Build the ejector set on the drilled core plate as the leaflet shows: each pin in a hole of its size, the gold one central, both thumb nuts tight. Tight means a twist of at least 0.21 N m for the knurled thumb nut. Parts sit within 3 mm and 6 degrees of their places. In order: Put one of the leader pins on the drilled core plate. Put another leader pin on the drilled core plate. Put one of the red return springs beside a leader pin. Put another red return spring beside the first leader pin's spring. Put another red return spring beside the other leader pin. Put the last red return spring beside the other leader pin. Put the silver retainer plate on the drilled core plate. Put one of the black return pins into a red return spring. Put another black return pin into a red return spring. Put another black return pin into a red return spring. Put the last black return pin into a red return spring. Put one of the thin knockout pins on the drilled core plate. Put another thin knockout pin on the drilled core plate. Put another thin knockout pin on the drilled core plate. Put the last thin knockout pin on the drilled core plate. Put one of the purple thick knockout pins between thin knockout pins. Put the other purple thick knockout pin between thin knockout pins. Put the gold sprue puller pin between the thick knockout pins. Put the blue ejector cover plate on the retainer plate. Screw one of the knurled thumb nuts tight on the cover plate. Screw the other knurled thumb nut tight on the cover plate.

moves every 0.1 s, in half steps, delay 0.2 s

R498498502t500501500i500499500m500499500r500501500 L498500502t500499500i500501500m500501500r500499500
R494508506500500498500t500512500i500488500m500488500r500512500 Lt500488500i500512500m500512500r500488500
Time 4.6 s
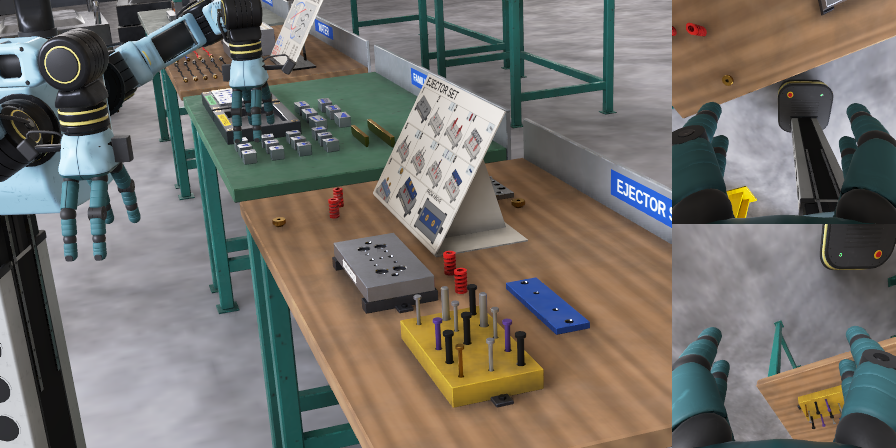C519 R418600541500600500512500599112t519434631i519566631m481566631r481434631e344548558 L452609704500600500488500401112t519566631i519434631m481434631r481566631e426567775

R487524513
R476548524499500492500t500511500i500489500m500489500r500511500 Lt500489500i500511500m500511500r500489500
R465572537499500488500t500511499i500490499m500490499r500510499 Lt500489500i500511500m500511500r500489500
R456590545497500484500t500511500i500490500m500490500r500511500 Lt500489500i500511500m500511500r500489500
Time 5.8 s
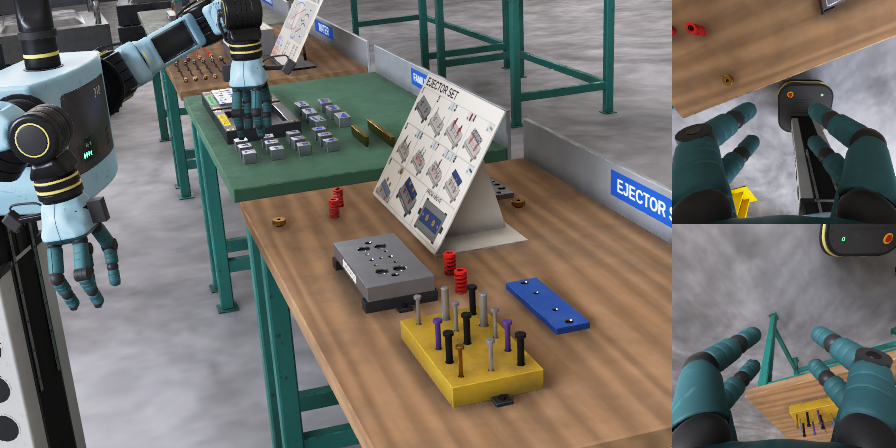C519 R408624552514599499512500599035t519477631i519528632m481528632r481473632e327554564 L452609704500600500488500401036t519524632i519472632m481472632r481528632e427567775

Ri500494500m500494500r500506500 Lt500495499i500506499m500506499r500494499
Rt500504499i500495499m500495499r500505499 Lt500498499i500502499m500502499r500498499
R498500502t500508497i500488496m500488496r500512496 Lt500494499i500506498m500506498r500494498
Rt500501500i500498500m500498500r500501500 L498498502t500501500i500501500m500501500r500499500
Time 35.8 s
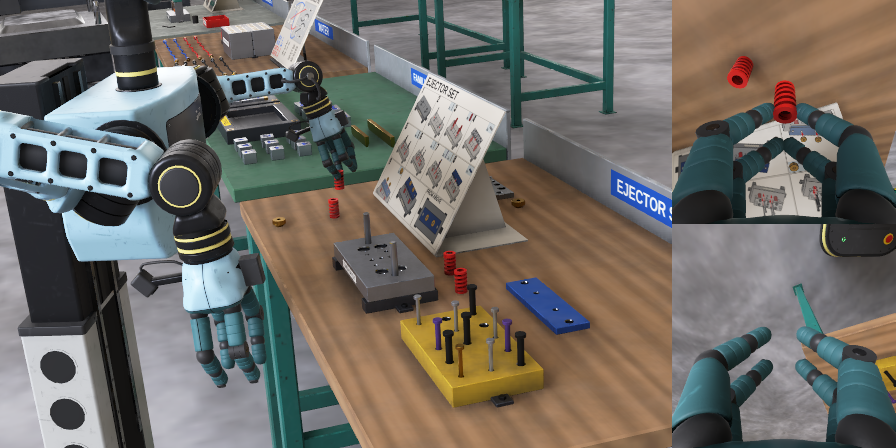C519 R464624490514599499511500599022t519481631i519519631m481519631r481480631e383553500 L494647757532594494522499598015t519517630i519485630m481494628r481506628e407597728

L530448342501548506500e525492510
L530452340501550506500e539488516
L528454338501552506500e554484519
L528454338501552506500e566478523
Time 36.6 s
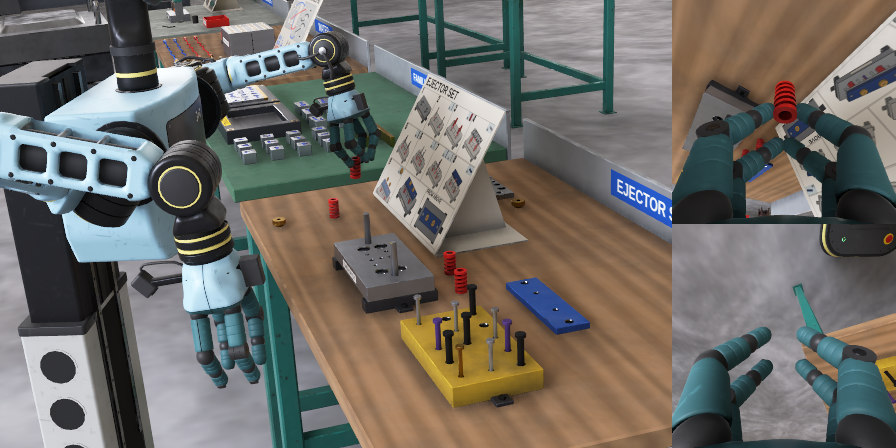C519 R464624490514599499511500599022t519481631i519519631m481519631r481480631e383554500 L503630707519597483568499573015t519517630i519485630m481494628r481506628e422592734

L526478342504548504500
L523498350502544504500
L518530375502538502500
L512562403500534502500
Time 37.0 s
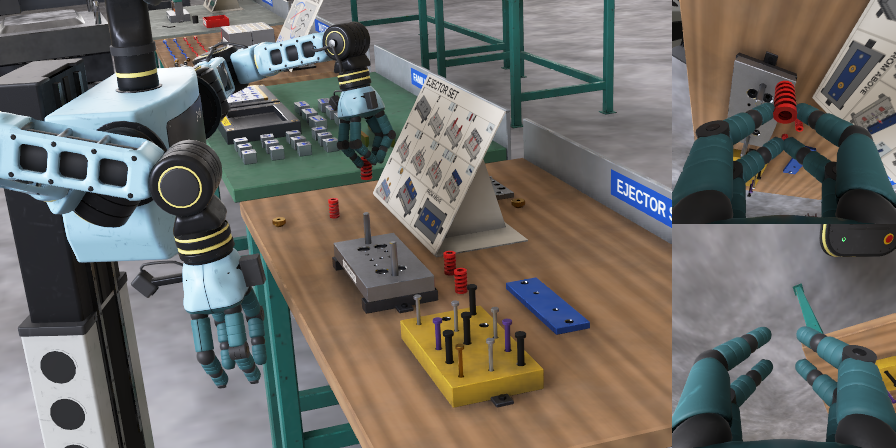C519 R464624490514599499511500599022t519481631i519519631m481519631r481480631e383554500 L508624678511598482587500549015t519517630i519485630m481494628r481506628e443585734

L504598440500532500500
L499620468500530500500
L495614487500524500500
L494592495500516500500
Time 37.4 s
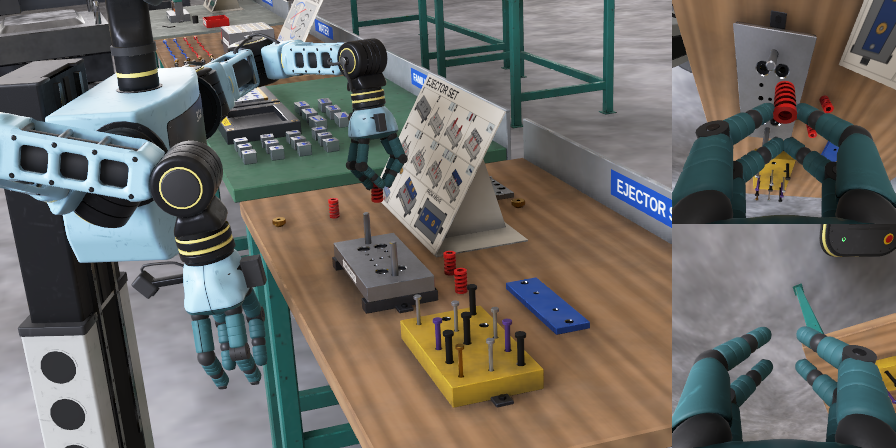C519 R465624490514599499511500599022t519481631i519519631m481519631r481480631e383554500 L510635666506598482594500534015t519517630i519485630m481494628r481506628e454584731

L496558500e506504501
Le502500500
hold
hold
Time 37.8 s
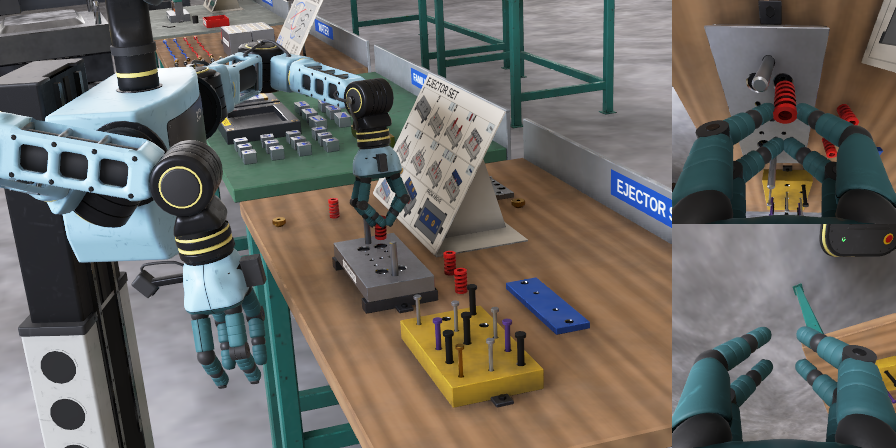C519 R465624490514599499511500599022t519481631i519519631m481519631r481480631e383553500 L510650665504598481597501525015t519517630i519485630m481494628r481506628e456586730

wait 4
L496500502
hold
hold
L498498500
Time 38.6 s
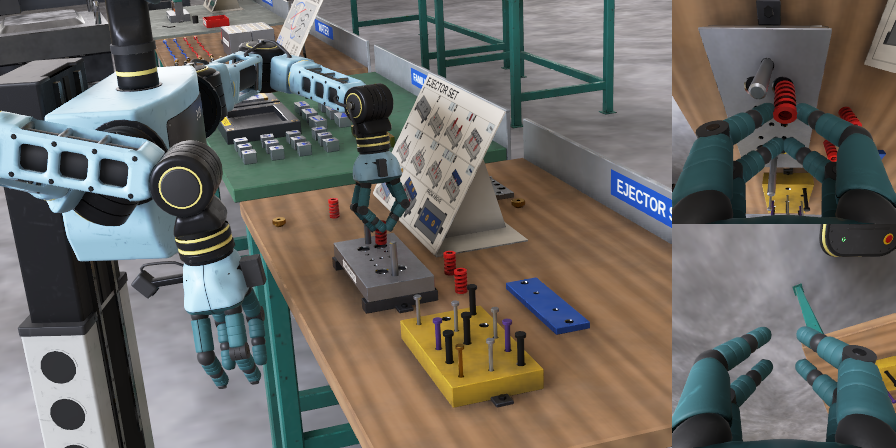C519 R465624490514599499511500599022t519481631i519519631m481519631r481480631e383553500 L509650665505598481597500525015t519517630i519485630m481494628r481506628e455586731

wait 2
L498500500
L496502500
L496504500502500498500
L496506500
L498508500
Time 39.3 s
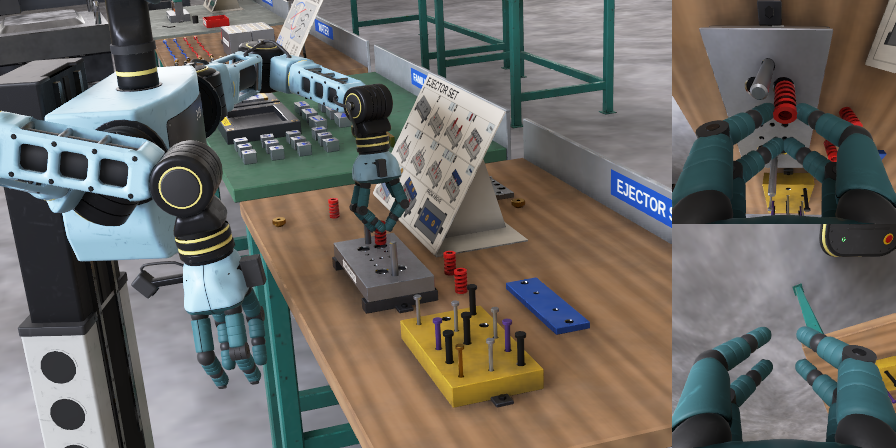C519 R465624490514599499511500599022t519481631i519519631m481519631r481480631e383553500 L509650665505598481597500525015t519517630i519485630m481494628r481506628e455586731

L498508498
L498506498498500500500
L498502496496500500500
L498500500492500497500
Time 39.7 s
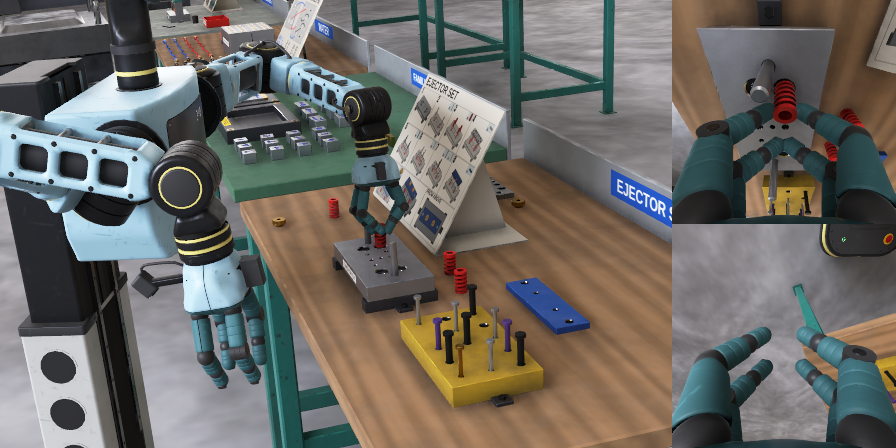C519 R465624490514599499511500599022t519481631i519519631m481519631r481480631e383553500 L509651664505598482597499525015t519517630i519485630m481494628r481506628e456586730

L498498504486500497500
L495500508480500494500
L495500510478500494500
L495502512482500494500
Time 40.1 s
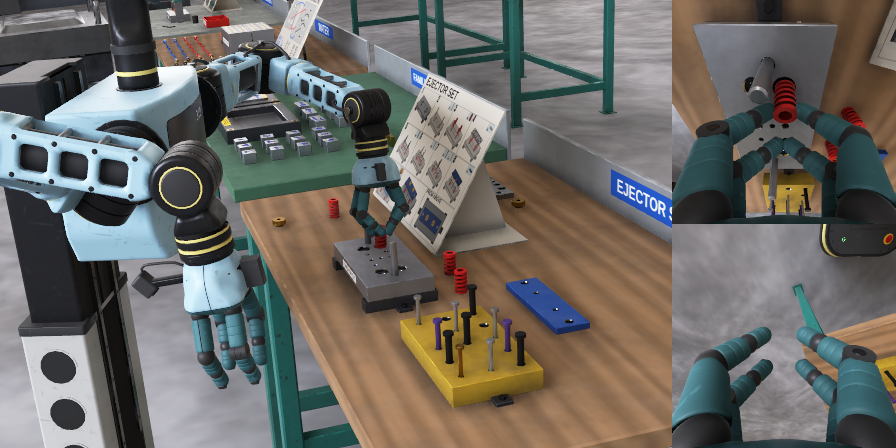C519 R465624490514599499511500599022t519481631i519519631m481519631r481480631e383553500 L509652664506597477597500525015t519517630i519485630m481494628r481506628e452586732

L495502510486500497500
hold
hold
hold
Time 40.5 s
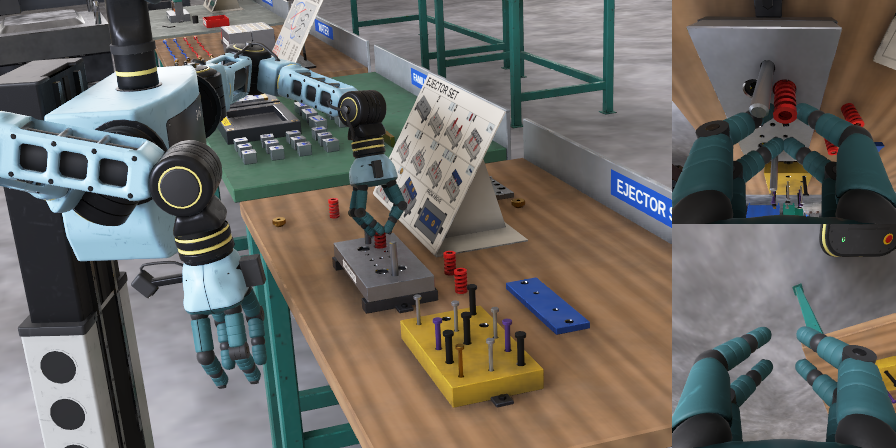C519 R464624490514599499511500599022t519481631i519519631m481519631r481480631e383553500 L509652666509594467597500525015t519517630i519485630m481494628r481506628e447587733

hold
Lt500496499i500507498m500502499r500498499
L498500502t500499500i500499500m500501500r500501500
Lt500502500i500498500m500498500r500502500
Lt500504500i500496500m500496500r500504500
L500500500m500496500
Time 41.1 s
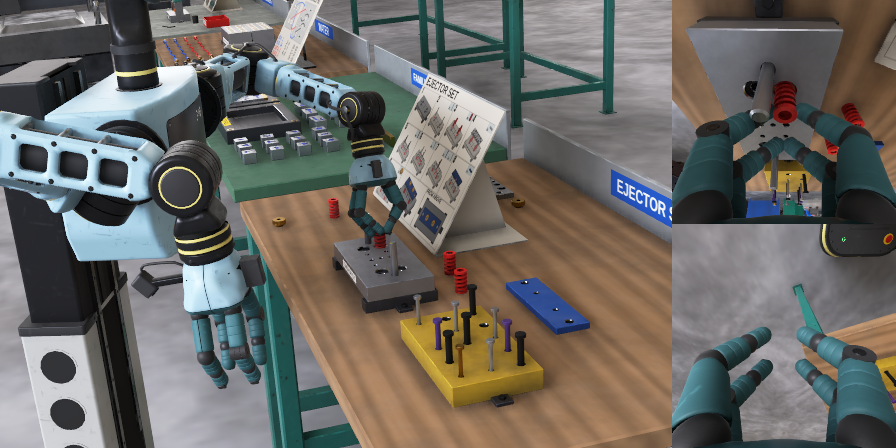C519 R465624490514599499511500599022t519481631i519519631m481519631r481480631e383553500 L509652666509594467597500525017t519517631i519483631m481493628r481507628e447587733

Lm500495501r500504501
Li500498500m500492502r500507502
Lm500492502r500508502
Lm500493502r500508502
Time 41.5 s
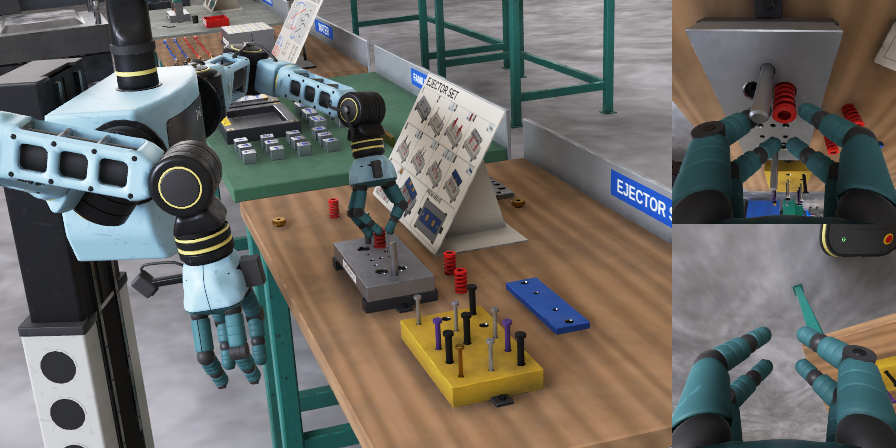C519 R464624490514599499511500599022t519481631i519519631m481519631r481480631e383553500 L509652666509594467597500525024t519521631i519481631m481489628r481511628e447587733

Li500499500m500495502
L498486502t500502500i500497500m500494501r500506501
L498466502
L495442512500498500500
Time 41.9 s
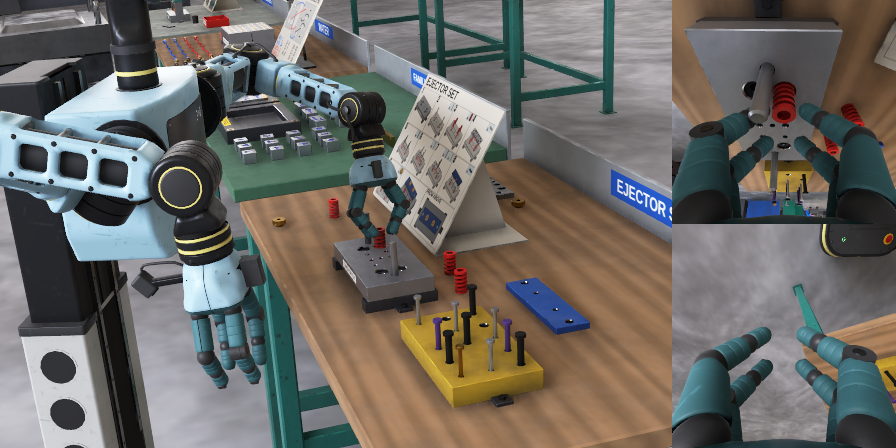C519 R464624490514599499511500599022t519481631i519519631m481519631r481480631e383553500 L509652666509594467597500525026t519521631i519479631m481481631r481519630e447587733

L491422529500494500500
L482422559500490500500e437506506
L473436590500488500500e411516505
L464462619500486500500e393526502
